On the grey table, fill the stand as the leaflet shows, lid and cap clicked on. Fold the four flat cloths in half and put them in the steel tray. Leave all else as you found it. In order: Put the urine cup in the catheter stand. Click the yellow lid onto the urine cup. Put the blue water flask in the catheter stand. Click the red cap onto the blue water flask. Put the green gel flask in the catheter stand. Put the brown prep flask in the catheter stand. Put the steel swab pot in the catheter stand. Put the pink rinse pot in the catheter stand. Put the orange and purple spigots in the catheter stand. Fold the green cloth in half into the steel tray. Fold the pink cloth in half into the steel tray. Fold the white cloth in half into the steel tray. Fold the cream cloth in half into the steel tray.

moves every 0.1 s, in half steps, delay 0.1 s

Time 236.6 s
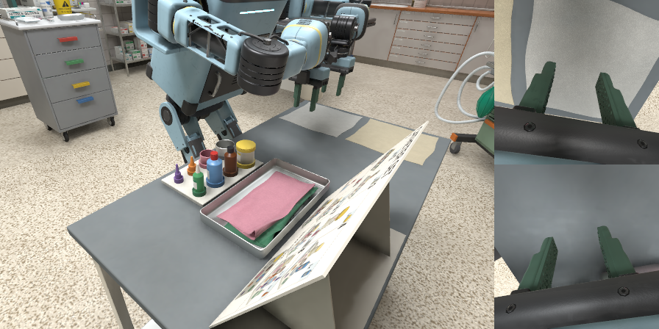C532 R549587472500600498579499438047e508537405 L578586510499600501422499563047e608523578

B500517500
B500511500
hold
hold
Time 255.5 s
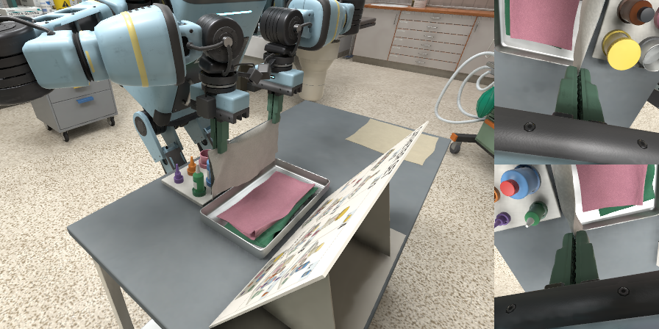C532 R488576382500600499579500438002e415527356 L517575419499600500422499563002e568519478

R502512499 L502512499
R503520497 L502520499
R505524496 L503524497
R508526494 L508528494
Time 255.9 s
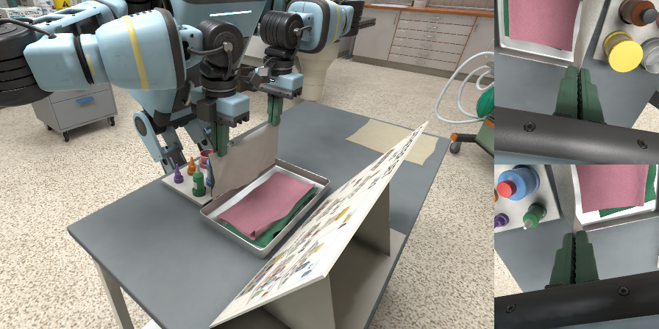C532 R488579381500600499579500438002e415527356 L517578419499600501422499563002e568520478

R511528491 L511528491
R514528488 L514528488
R517526486 L517524486
R518524485 L518524485
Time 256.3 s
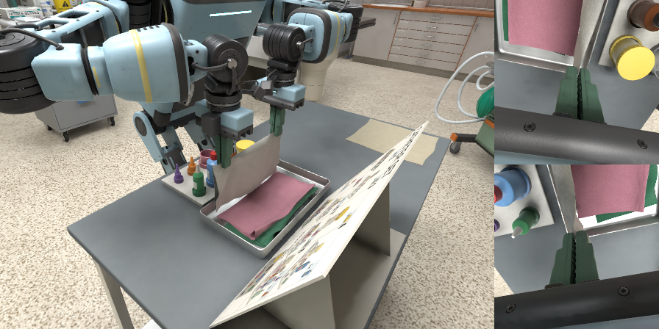C532 R490585380500600499579500438002e417530356 L520584417499600501422499563002e567524478

R518524485 L518524485
R518522485 L518524485
R520522486 L518524485
R520524486 L517524486
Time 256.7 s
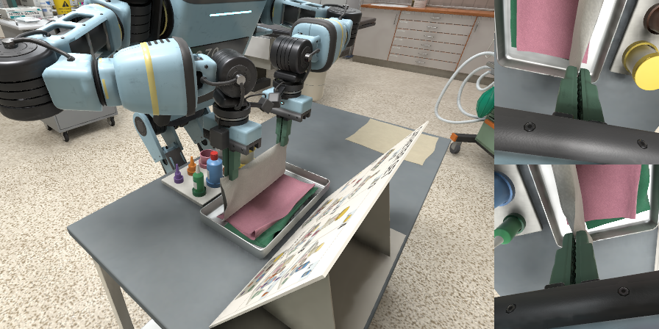C532 R495590376500600499579500438002e420532356 L524589413499600501422499563002e567527477

R518526485 L517524486
R517526486 L517524486
R515524487 L517526486
R515522487 L517524489
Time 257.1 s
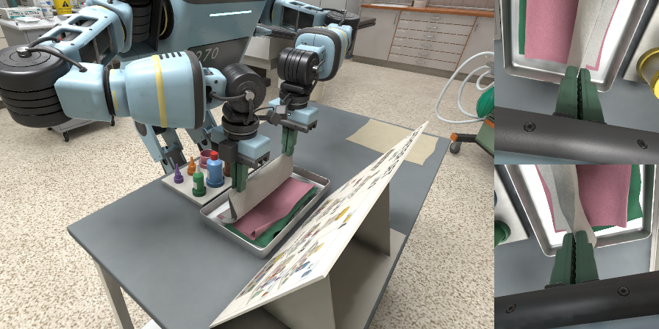C532 R499596373500600499579500438002e424535356 L527595410499600500422499563002e566530477

R514520488 L515520490
R512516493 L511516491
R508512494 L505512493
L503506497
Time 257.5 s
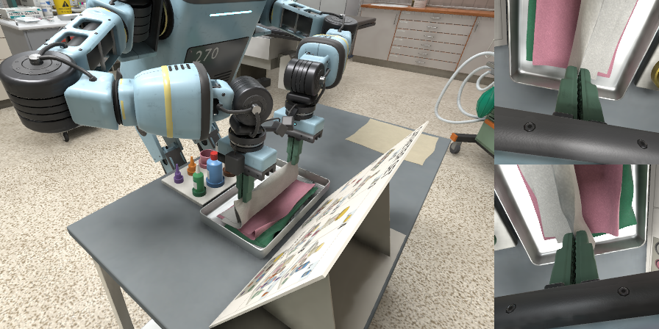C532 R502600371500600499579500438002e426537356 L530599408499600501422499563002e565532477

hold
R500500500
hold
hold
R503504497 L503502497e499496498
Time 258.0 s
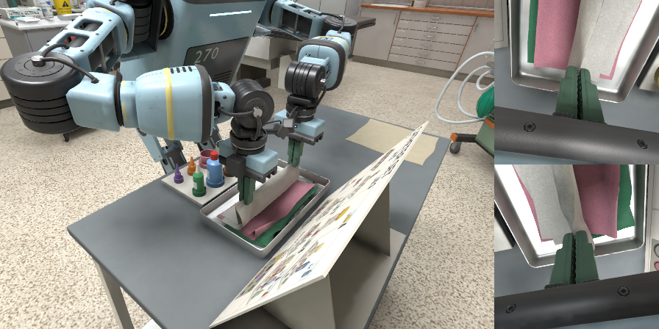C532 R502601370500600499579499438002e426537356 L531600408499600500422499563002e565533476

R508508494 L508506494e496496495
R511512491 L511512491
R512516490 L514516488
R515518487 L515518487
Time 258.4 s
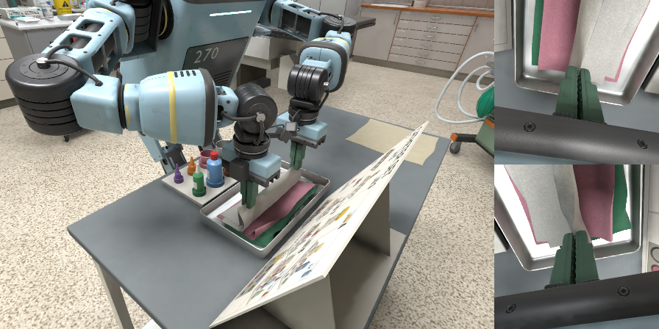C532 R504603369500600499579499439002e428538357 L533602406499600501422499563002e564533476

R515518487502500499500 L515518487
R517516489 L515518487
R515516487 L515518487
R517518486 L515518487
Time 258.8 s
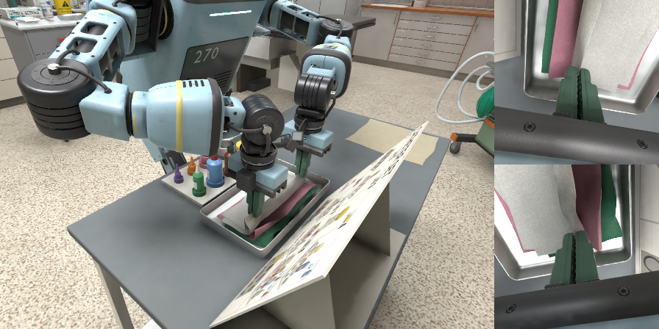C532 R507607366500600500579500439002e431540357 L536606403499600500422499563002e562535475

R515518487e518502500 L515518487
R515518487 L514518486
R515514487 L514516486
R511514491 L512512490
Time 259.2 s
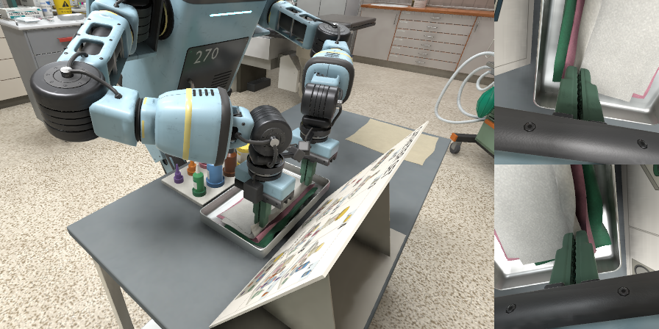C532 R511611363500600499579499439002e434541357 L539610401499600500422499563002e560537473

R508510494 L508510494
R505504496 L503504497
hold
hold
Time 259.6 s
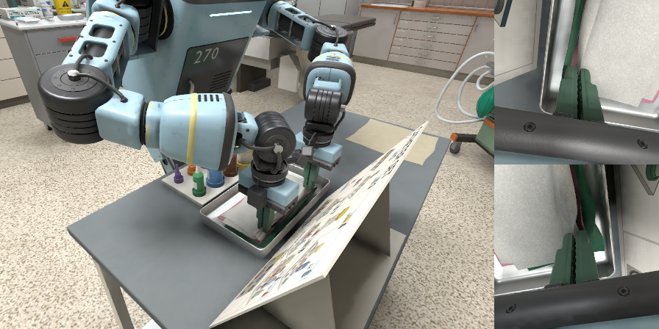C532 R512612362500600499579499439002e436542358 L541611399499600500422499563002e558539473

L500500500
R500500500500502500516 L500500500500500500516
hold
hold
hold
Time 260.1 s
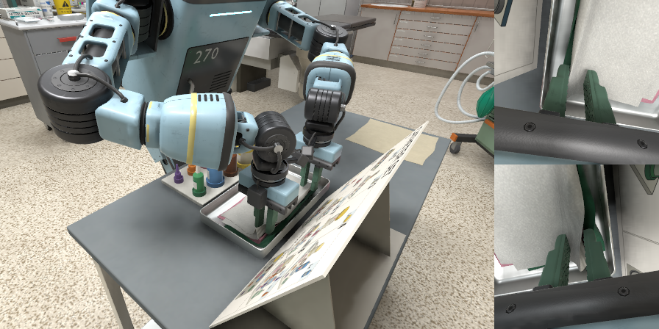C532 R512612362500600499578499438018e436542358 L541611399499600500422499563018e558538473

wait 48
R503494497 L503494497
R506484495 L506484495
R508474494 L509474492
R508468494 L509468492
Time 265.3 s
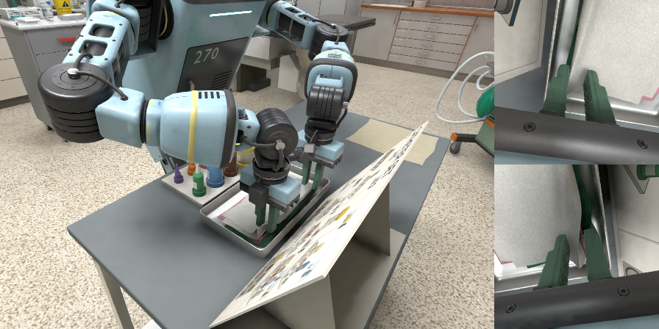C532 R513610361500600499578499438018e437541358 L542609399499600500422499563018e558538472

R505458496 L505458496
R500448500500498500511 L498448501500500500511e511466501
R495444504 L495444504
R494448505500500500522 L495446504500500500514
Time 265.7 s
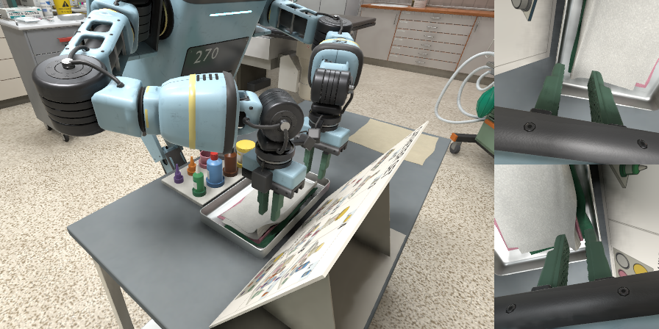C532 R514600361500600499579499438026e437538357 L542599398499600500422499563029e560533472

R495456504 L495454504
R497460503501500502505 L497462503500500500504
R497470503 L497470503
R497480503500500500500 L497480503
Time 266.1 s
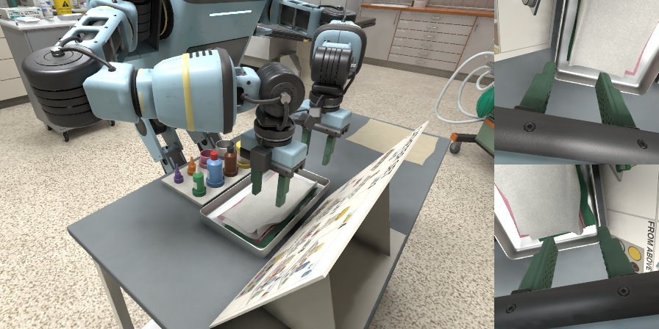C532 R513590361500600500579500438046e436534356 L541590399499600500422499563046e562527473

R498488501 L498490501
L500496500
hold
hold
R506500508 L508500509
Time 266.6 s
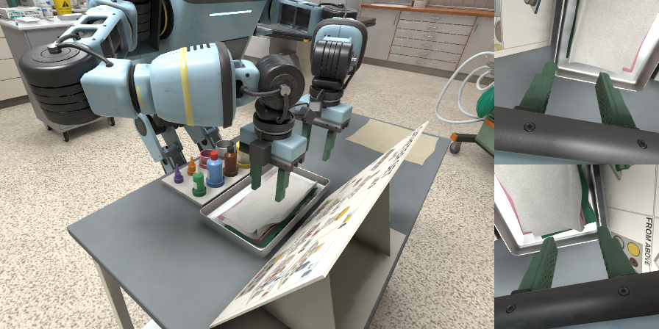C532 R512588362500600499579500438046e435533356 L541588399499600500422499563046e562526473

R515500518 L515500518
R526498528 L527500529
R535498536e538498502 L534498537e535492533
R543498545 L544498547e544490544
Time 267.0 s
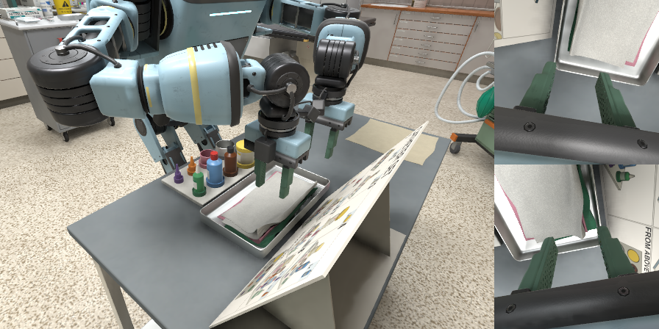C532 R515588365500600500579500438046e439534356 L544588403499600500422499563046e566526477

R548498554 L549498555
R555498563 L557500565
R562498568 L562498568
R565498568 L566498570
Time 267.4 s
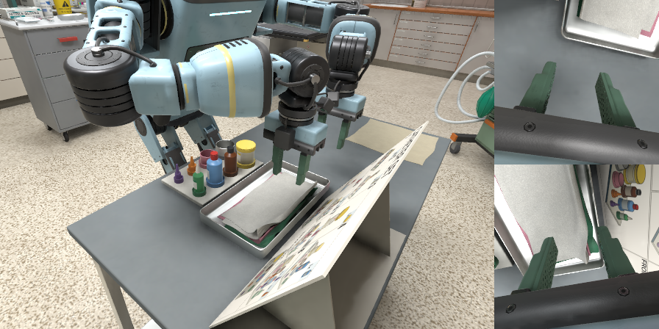C532 R526588377500600500579500438046e451535358 L555587414499600500422500563046e576525488

R564498567 L566498570e542492572
R565500565 L566498567e536490571
R570500564 L570498564e531494571
R573500562500500500500 L573500562e525496568
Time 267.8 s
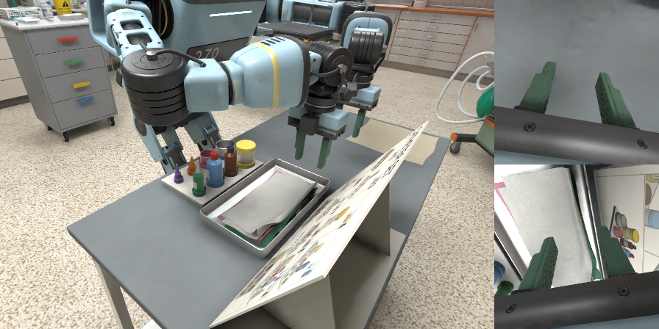C532 R540588392500600500579500438046e467536365 L569587430499600500422499563046e586524505

R573502559 L573502559e520496564
R573502559 L574504558
R572502557 L574502558
R569504554 L569502554
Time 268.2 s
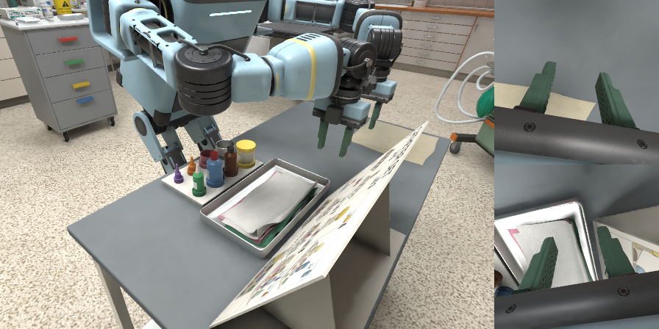C532 R556588405500600499579500438046e484536376 L585587443499600500422499563046e590523520

R562502550500500500500 L562502550
R550502541e546488552 L552502540
R542502535 L544502534
R533500524 L531500524
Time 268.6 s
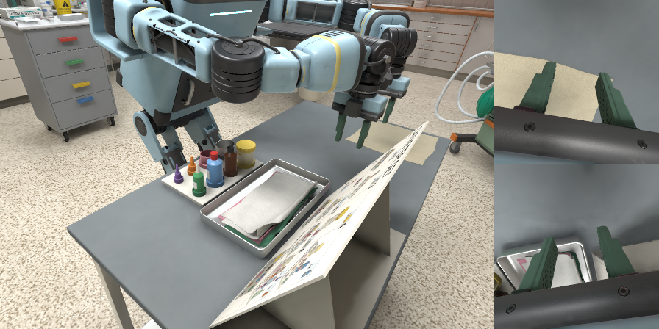C532 R569588416499600499579500438046e497535389 L599587454499600500422499563046e592523530

R523502518 L523500518
R512500508 L512500508
hold
hold
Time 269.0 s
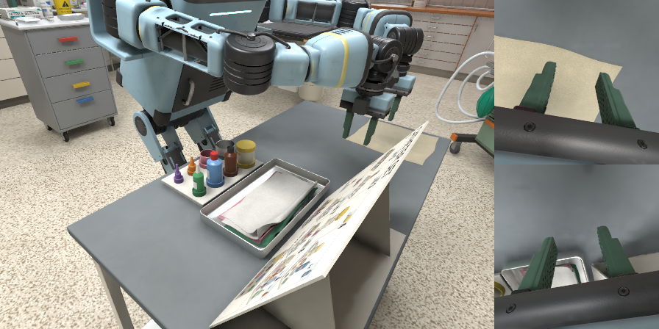C532 R574589420500600499579500438046e501534396 L604588458499600500422499563046e592524534

hold
hold
hold
B500502500
B500506500
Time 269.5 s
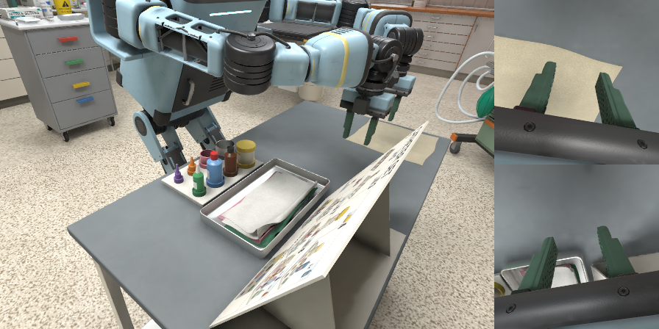C532 R574588420500600499579499438046e501534396 L604588458499600500422499563046e592524534

B500512500
B500517500
B500521500
B500525500
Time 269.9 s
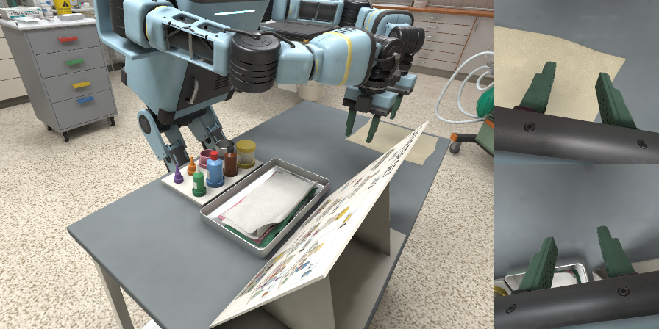C532 R578588424500600499579499438046e504534399 L607588462499600500422499563046e595524537

B500528500
B500531501
B500534501
B500536500
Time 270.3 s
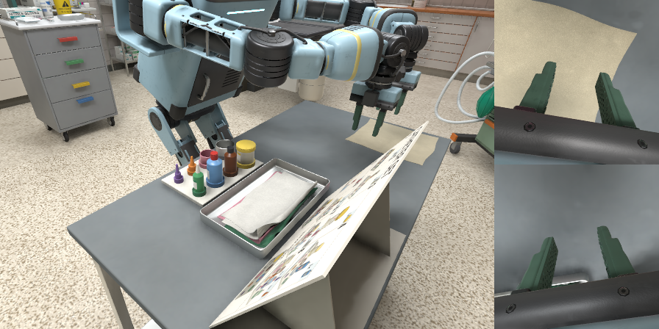C532 R586588435500600499579499438046e511534409 L615588472499600500422499563046e602524547

B500537500
B500536500
B501536500
B501536501
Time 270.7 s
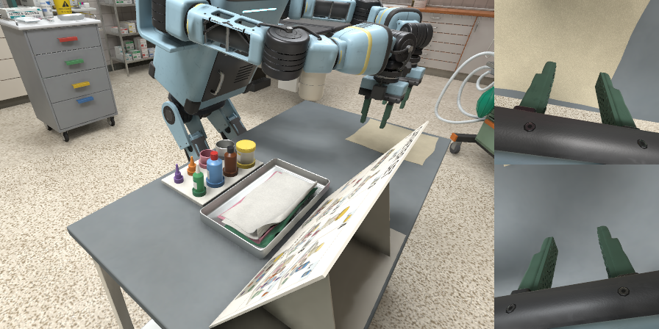C532 R596588447500600499579499438046e521534421 L625588485499600500422499563046e612524559

B500535501
B500533500
B500529500
B500526500
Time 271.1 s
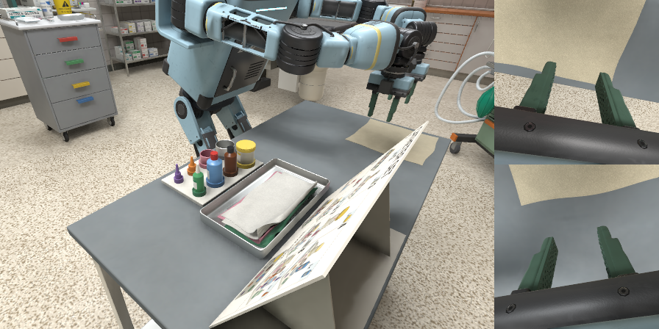C532 R605588459500600499579499438046e531534433 L634588497499600500422499563046e621524571

L499500498 B500523500
B500519500
B500514500
B500510500
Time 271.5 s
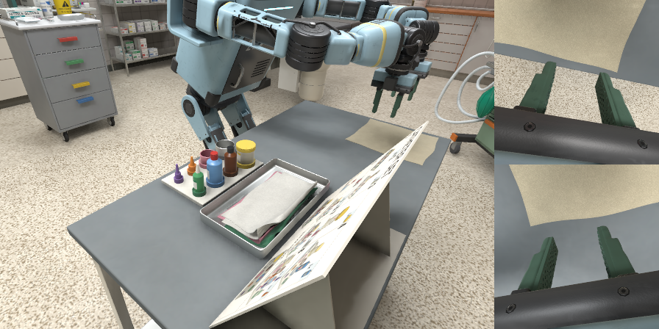C532 R611588467500600499579499438046e537534441 L640588505499600500422499562046e628524580

hold
hold
hold
hold
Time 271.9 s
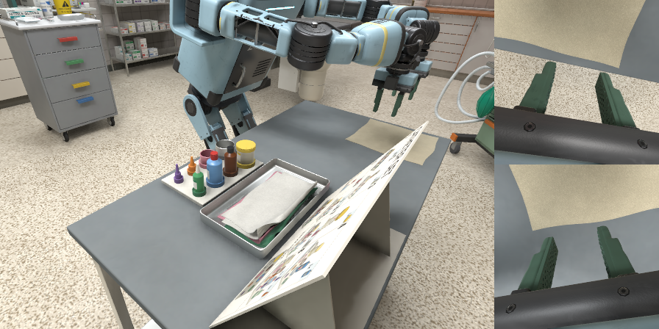C532 R612588468500600499579499438046e539534443 L641588506499600500422499562046e629524582

hold
R501502502 L501502502
R503510497 L503510497
R505522493 L506522492
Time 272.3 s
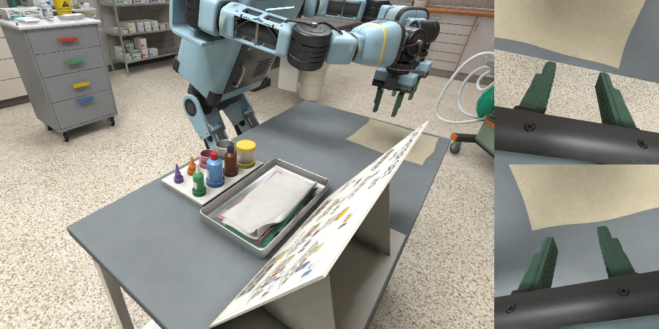C532 R612589468500600499579499438046e539534443 L641588506499600500422499562046e629524582

R511534491 L511536488
R515544487 L515546487
R517550486 L515552487
R515550487 L517552486
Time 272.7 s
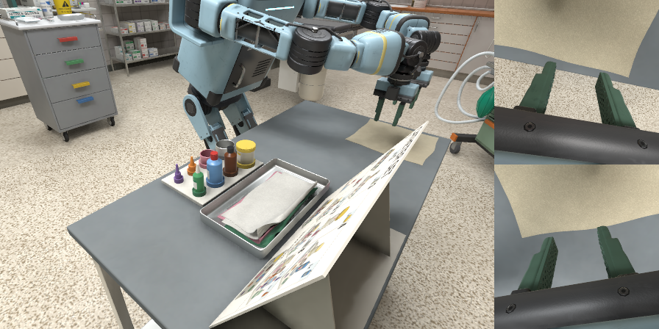C532 R615597466500600499579500439046e540537446 L644596503499600500422499563046e629527578

R514550488 L514554486
R512554490 L513554487502500499500
R509552492497500500500 L508552491
R505550496 L505550496e494518484
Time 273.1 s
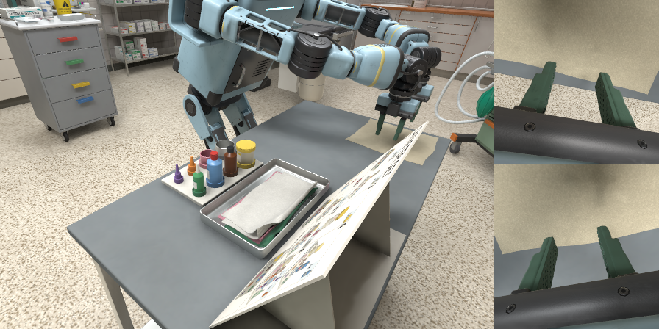C532 R617608463500600499579499439046e542541452 L647608500499600501422499563046e627533573

R502540499 L502542499
R502530499 L502530499
R500518500 L500520500
R500514500 L500512500
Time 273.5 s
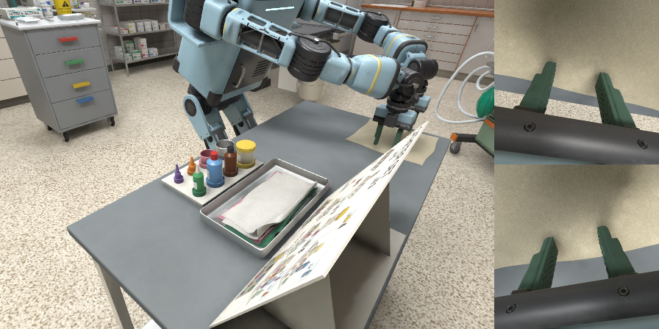C532 R618616463500600498579499439046e543544457 L647616500499600501422499563046e626537570

R500512500 L500512500
R500510500 L500512500
R500510500
hold
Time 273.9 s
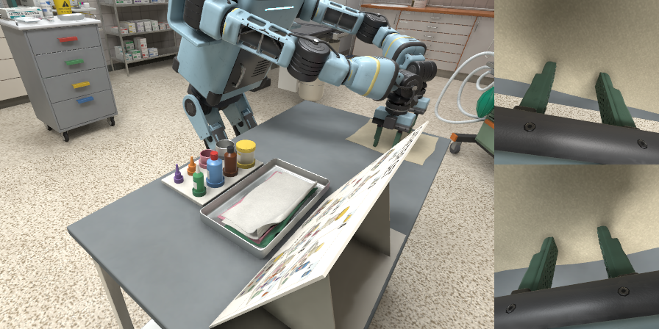C532 R618617463500600497579498439046e543545459 L647618500500600501422499562046e626538570

hold
R500510500500502500493 L500510500500500500493
hold
R500510500
hold
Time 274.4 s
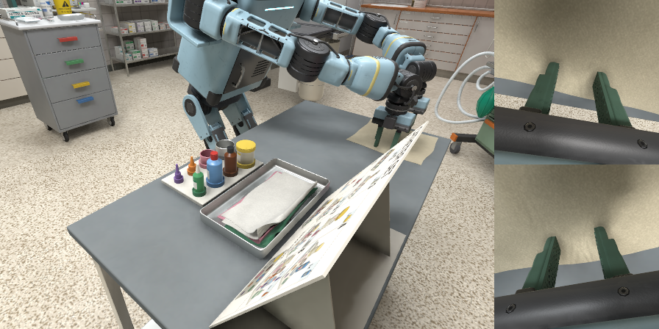C532 R618617463500600497579498438040e543545458 L647618500500600501422500563040e626538570

R500510500501500502493 L503510500501500502493
hold
L501510502500500500500
hold
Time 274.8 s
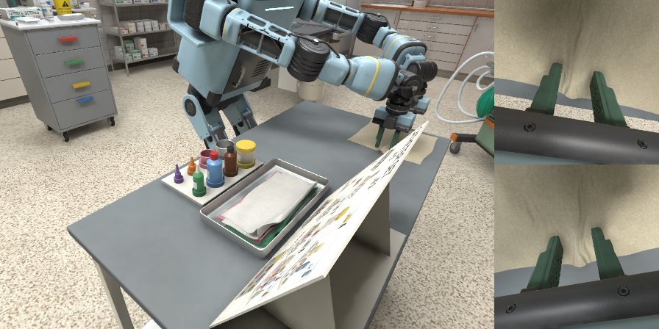C532 R618617463500600498579498438034e543545459 L647618500500600501422499563033e626538569

hold
hold
R502502499500500500500 L502502499
hold
hold
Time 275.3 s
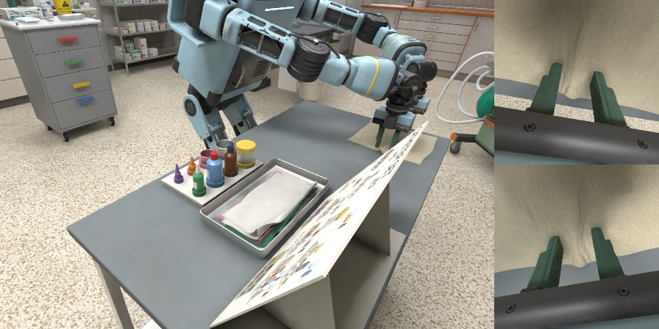C532 R618617463500600497579498438033e543545458 L647618500500600501422499563033e626538570

hold
hold
R500506500 L502506499
R500508500500500500493 L502510499500500500493
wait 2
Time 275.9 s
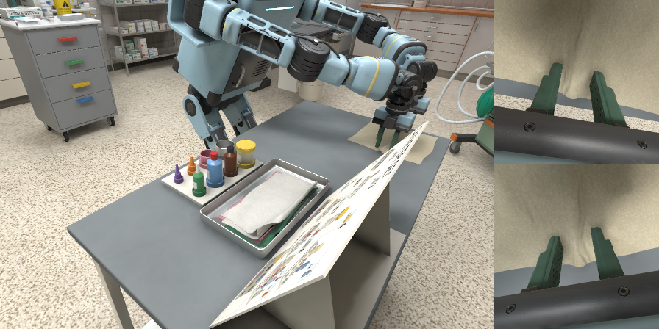C532 R618617463501600497579498438032e543545459 L647618500500600501422499563028e626538569

R502508499
R502508499500500500493 L501510502500500500493
hold
R500508500500500500493 L501510502500500500493
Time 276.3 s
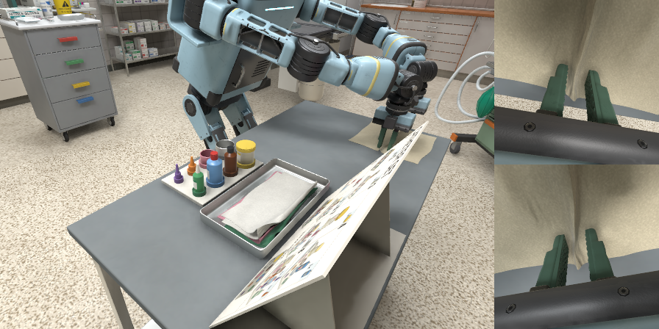C532 R618617463501600498579498438021e543545459 L647618500500600501422500563021e626538569

hold
hold
R502508499501500502495 L501510502500500500494
hold
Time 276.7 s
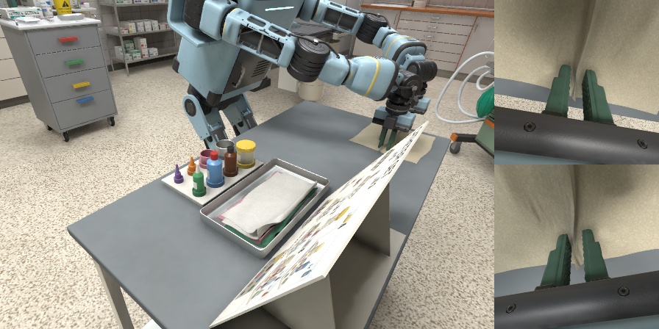C532 R618617463501600498579498438015e543545459 L647618500500600500422500563015e626538569

hold
R500508500498500501497 L501510502501500502497
hold
R500508500500500500497 L500510503500500500497
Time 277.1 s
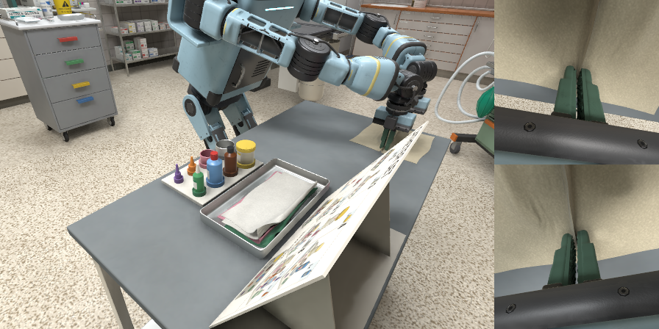C532 R618617463500600498579498438005e543545460 L647618500500600500422500563004e626538569

hold
hold
hold
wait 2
R499502498 L500502503
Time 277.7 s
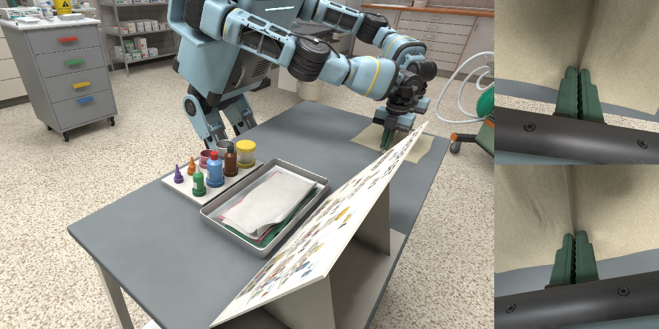C532 R618617463500600498579498438002e543545459 L647618500500600500422500563002e626538570

R499492498 L500494503
R499480498 L498480501
R500466500 L498466501
R498456501 L498456501
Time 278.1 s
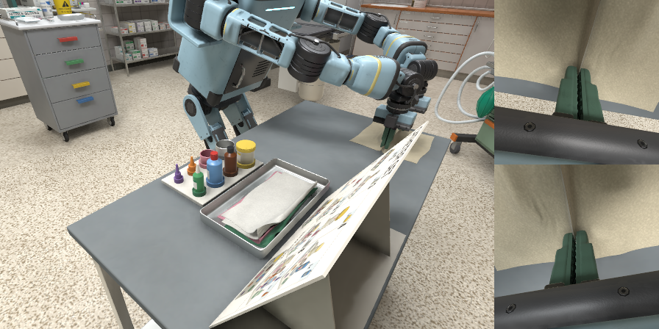C532 R618615463500600498579498438002e543545457 L647616500500600500422500563002e626538570

R498448501 L498448501
R497442500 L498440501
R496434501 L497434503e507464512
R490432501 L490432503e508462509
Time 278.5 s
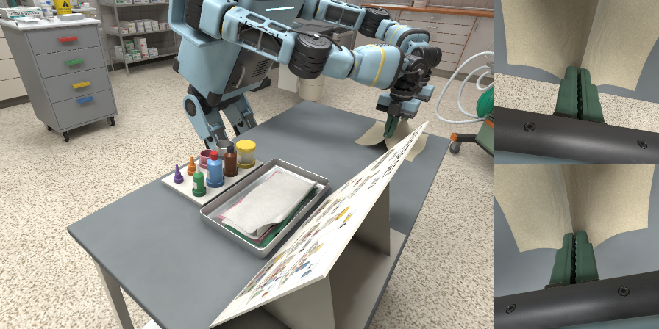C532 R618604463500600498579498438002e542540452 L647605500500600500422500563002e627533573

R483434501 L483432504
R469442500498500501500 L469440503
R456450500e472482448 L457450502
R443460501 L444462502
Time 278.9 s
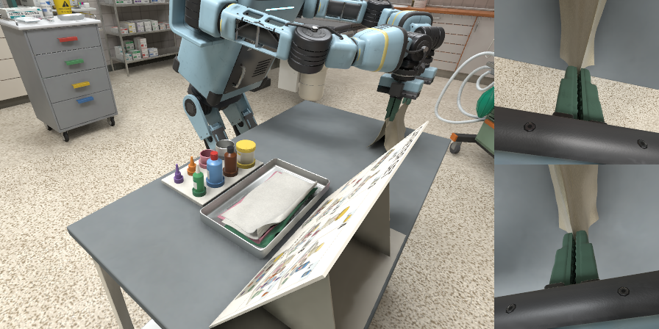C532 R614590463500600497578498438002e539536444 L643590501500600500422500563002e629525576

R436470501 L437470503
R433476501 L434476503
R433478501 L434478503
R432480500498498501500 L434478503e500486497
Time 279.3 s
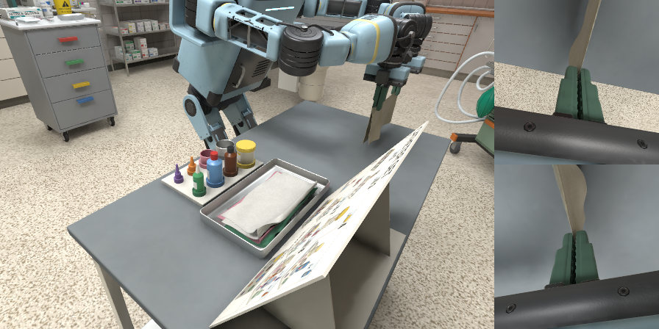C532 R601583464501600498578498438002e531535432 L630583501500600500422500563002e629523578

R432480500 L433478501e500484497
R434480496e458490459 L435480497e500488487
R434484490e456474456 L434484493
R433488483e453476459 L432488484
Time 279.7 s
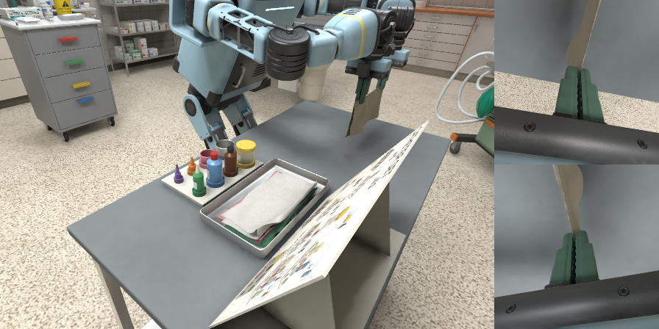C532 R586578464501600497579498439002e522534423 L616578501500600500422500563002e629520577

R434492477 L434490477
R436496470 L436496470
R438500466 L439498465
R439500462 L441500464
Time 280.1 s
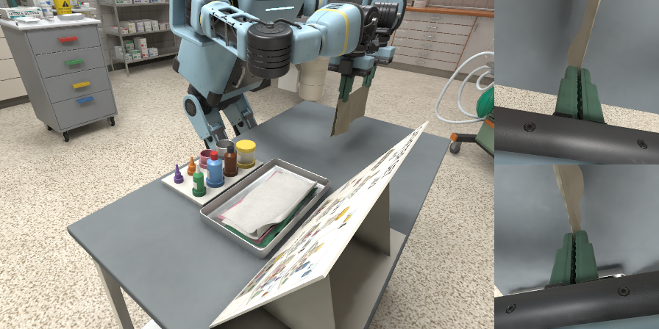C532 R572576459500600498579498439002e511531414 L601575496500600500422500563002e628519569

R439500462 L439502462
R439500462 L441502461
R439502462 L441502461e478496443
R441502464 L441502461
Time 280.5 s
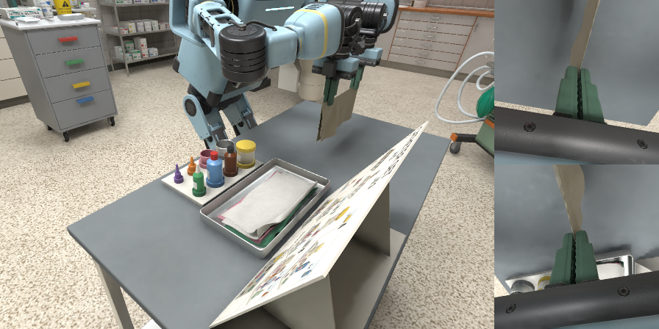C532 R559576451500600498579499439002e496532408 L588575488500600501422499563002e625520556

R439500462 L439500462
R439500462 L439502462
R439500462e424486488 L439502462
R441500464 L441502461
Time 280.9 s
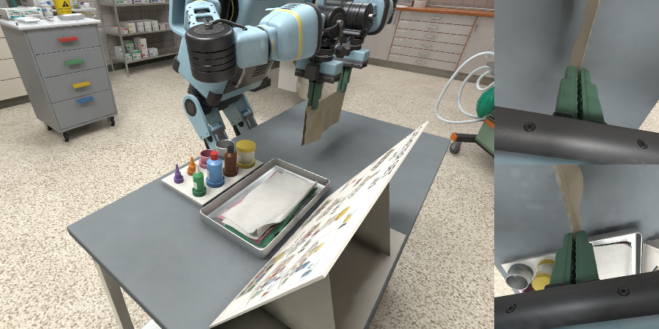C532 R546576442500600498579499439002e481531404 L575575480500600501422499563002e619519544

R441500464 L441500461
R446500467 L446500464
R454500470 L453502469e467496460
R462500477 L461502475e473494468
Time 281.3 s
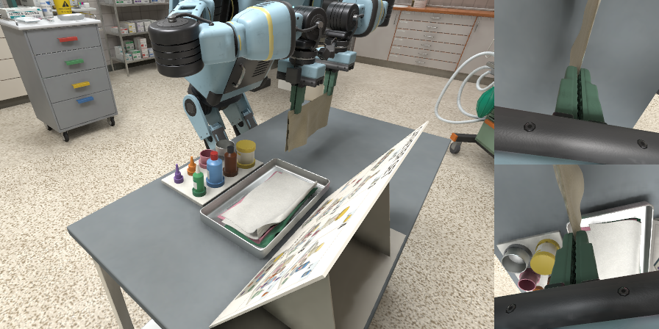C532 R534576434500600498579499439002e464528402 L563575472500600501422499563002e611520532

R469500482 L468500480
R477500485 L476502484
R483500489 L484500487
L492502494
